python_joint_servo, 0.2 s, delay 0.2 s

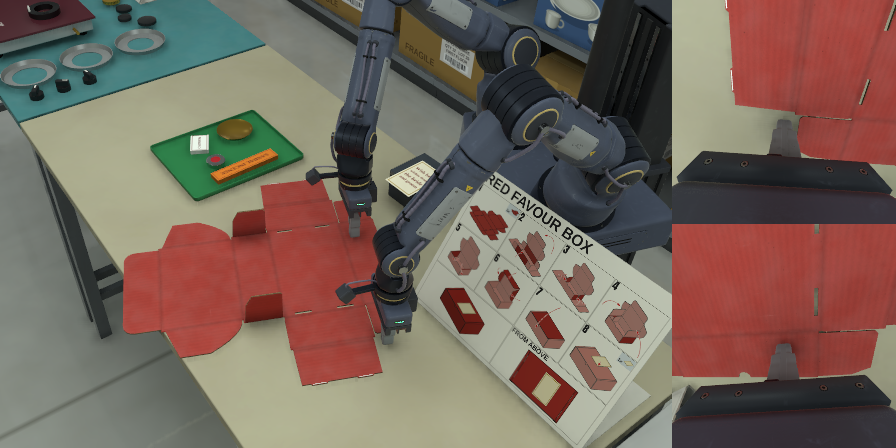R joints -11 59 9 97 -40 35 56, 464 -21 18, 1 10 -99, -8 -99 -10, 0. L joints 3 50 -12 96 -19 33 1, 491 272 14, 0 0 -100, -8 -100 0, 0. Torso joints 589. Base. Camera 833 1059 1052, -22 -71 -67, -96 28 1
right.servo_j([-0.189, 1.035, 0.162, 1.685, -0.704, 0.607, 0.975])
right.gripper.move(0.000)
left.servo_j([0.046, 0.871, -0.217, 1.668, -0.333, 0.569, 0.019])
left.gripper.move(0.000)
torso.move(0.589)
base.move(0.000, 0.000, 0.000)

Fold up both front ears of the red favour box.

right.servo_j([-0.190, 1.054, 0.152, 1.681, -0.710, 0.591, 0.978])
left.servo_j([0.018, 0.879, -0.223, 1.678, -0.331, 0.561, 0.045])
